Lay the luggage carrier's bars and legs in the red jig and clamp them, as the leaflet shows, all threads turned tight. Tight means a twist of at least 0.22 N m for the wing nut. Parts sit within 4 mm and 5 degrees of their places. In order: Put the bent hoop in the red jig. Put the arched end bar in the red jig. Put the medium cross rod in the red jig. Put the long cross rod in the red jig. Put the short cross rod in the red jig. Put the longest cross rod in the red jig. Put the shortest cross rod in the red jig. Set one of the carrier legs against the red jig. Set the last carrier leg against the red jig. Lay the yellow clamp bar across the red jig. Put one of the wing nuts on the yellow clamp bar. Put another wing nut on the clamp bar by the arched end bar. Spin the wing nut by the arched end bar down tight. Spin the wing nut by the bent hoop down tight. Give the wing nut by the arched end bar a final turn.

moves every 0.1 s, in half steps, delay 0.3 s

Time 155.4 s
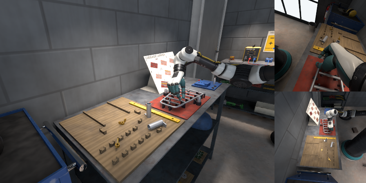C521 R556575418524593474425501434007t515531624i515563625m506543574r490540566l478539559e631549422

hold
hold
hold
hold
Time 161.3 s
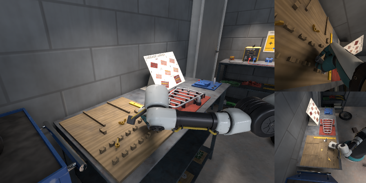C521 R511591380532593520447500585011t515528624i516565626m506543574r490540566l478539559e588557340

Rm500500497r500500497l500500498
Ri501487496m500500497l500500498
Rm500500497r500500497l500500498
hold
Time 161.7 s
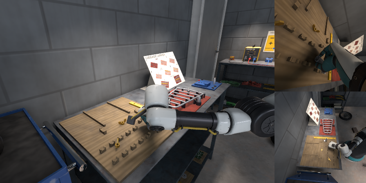C521 R511591380532593520447500585009t515529624i516564625m506543571r490540563l479540556e588557340

Rm500500497r500501497l500501498
R504490498498500504500
R504480500494500508500m500500497r500501498l500501498
R506468502491500514500
R510460504487500521500
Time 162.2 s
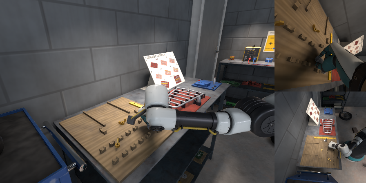C521 R511591380532593520447500585009t515530624i515564625m506544567r490540559l479540554e588557340

R512456503483500527500m500501499r500501499l500501499
R514452505481500529500
R512448505481500529500
R512446503483500525500m500501499r499501499
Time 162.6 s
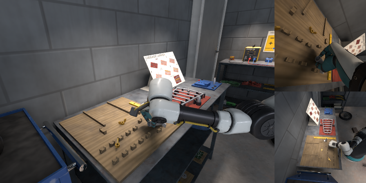C521 R512587381523596515447500585009t515530624i515564625m506544564r490541557l478541552e590561341

R508444502487500521500
R506442502489500517500
R504454500493500512500
R504470498
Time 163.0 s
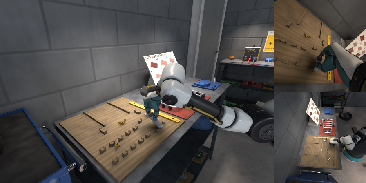C521 R513578381505600502447500585010t515530624i515564625m506545563r490542556l478542551e594566345

R502488498
hold
hold
hold
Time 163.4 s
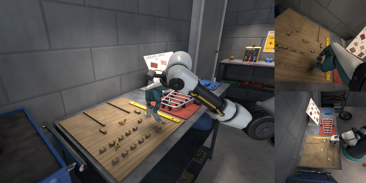C521 R513570382496600497447500585010t515530624i515564625m506545562r490542556l478542551e594566348

R504462498
R504428498
R502402498
R502410498
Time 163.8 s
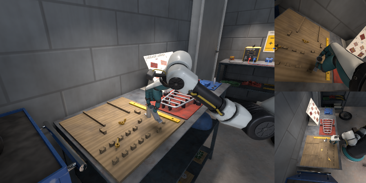C521 R513570382496600497447500585010t515530624i515564625m506545562r490542556l478542551e594566348

R502438498
hold
hold
hold
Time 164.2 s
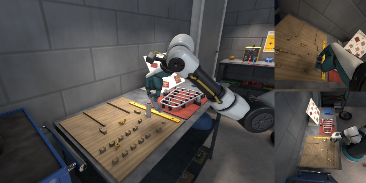C521 R513555382496600497447500585010t515530624i515564625m506545562r490542556l478542551e589557347

hold
hold
B501499499
B506494491
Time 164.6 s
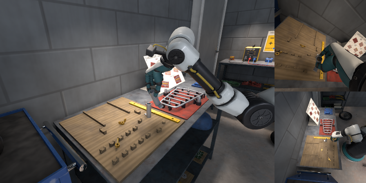C521 R513552382496600497447500585010t515530624i515564625m506545562r490542556l478542551e588555347

B515484476
B525473459
B532465447
B535462443
